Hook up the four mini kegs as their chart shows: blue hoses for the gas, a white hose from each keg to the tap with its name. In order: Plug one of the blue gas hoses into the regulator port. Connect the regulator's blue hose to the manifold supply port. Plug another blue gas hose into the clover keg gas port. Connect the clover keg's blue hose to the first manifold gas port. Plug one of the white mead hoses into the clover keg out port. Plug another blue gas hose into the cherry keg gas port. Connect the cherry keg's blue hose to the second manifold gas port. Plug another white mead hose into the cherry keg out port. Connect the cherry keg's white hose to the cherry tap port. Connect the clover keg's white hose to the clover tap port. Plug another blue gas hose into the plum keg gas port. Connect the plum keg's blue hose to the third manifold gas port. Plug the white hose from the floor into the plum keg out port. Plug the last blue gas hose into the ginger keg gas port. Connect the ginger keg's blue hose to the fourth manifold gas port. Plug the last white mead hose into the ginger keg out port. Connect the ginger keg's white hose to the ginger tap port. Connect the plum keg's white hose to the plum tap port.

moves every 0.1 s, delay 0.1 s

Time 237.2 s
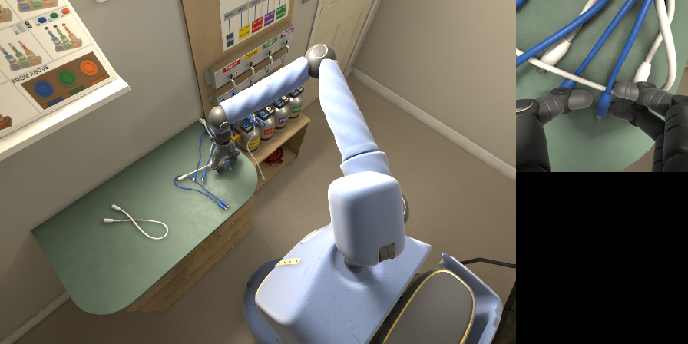C561 R467782419500600500571500570023t500477658i515523660m485522660e561654455

R500476499t500498500i500501500m500502500e503486498
R500472494
R500471486
R500473472500498499500
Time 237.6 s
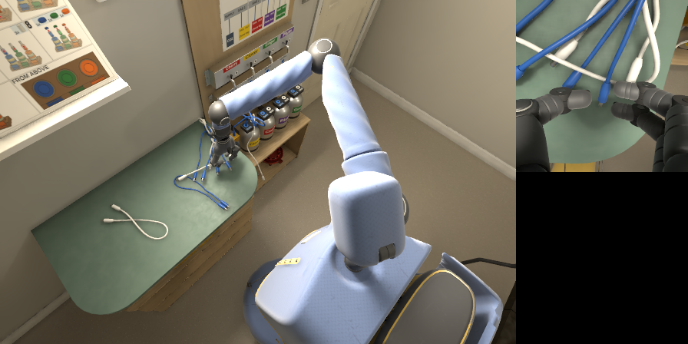C561 R468773418499600501571500570025t500475658i515523660m485523660e562649454

R499476457499496499500e487485494
R499480442499495500500e477471487
R499483433500495500500e470470484
R500483429500495499500e466479484
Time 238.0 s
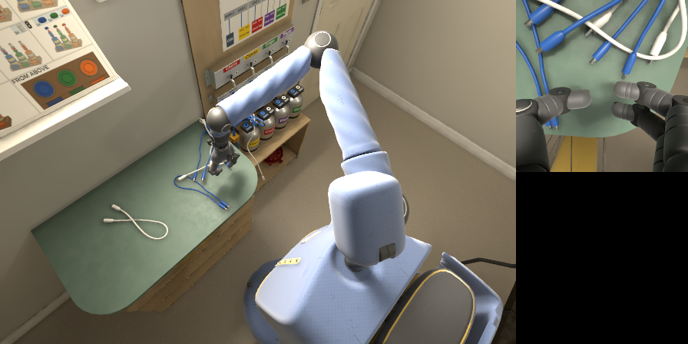C561 R468764396499600501567500575026t500475658i515523660m485524660e553637449

R500484429499495499500e465488485
R500485433499495499500e464489484
R500486438499495500500e466491484
R500489451499496500500e474494487
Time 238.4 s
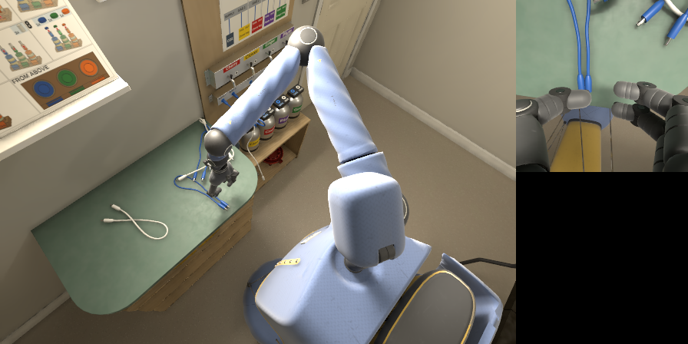C561 R469758369500600501561499579026t500475658i515523660m485524660e538631441

R499492466499497500500
R500496482
hold
R500499498
